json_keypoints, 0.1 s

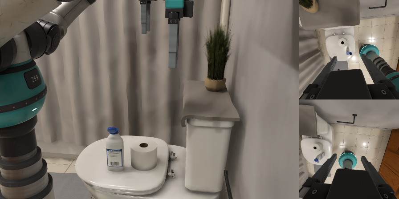R 447 14 605, 0 0 -100, 0 -100 0, 80. L 327 367 639, 0 0 -100, 0 -100 0, 80. Camera 478 -643 742, -13 93 -35, 99 14 0
{"right": {"points": [447.3, 13.7, 725.0, 447.2, 63.7, 605.0, 447.3, -36.3, 605.0]}, "left": {"points": [326.5, 367.1, 758.8, 326.5, 317.1, 638.8, 326.5, 417.1, 638.8]}}

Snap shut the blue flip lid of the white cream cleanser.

{"left": {"points": [326.5, 367.1, 758.8, 326.5, 337.1, 638.8, 326.5, 397.1, 638.8]}}
